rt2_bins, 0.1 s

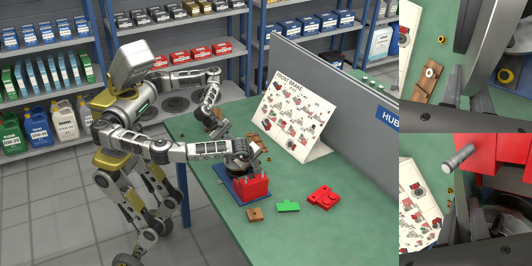R 647 -34 130, 13 60 -79, -51 -64 -57, 12. L 515 95 104, 69 8 -71, -51 -64 -57, 12. Base. Camera 946 -1215 1149, -34 74 -58, 92 39 -5

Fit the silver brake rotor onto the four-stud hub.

0 128 128 133 128 128 128 255 129 129 133 128 128 128 254 128 128 128
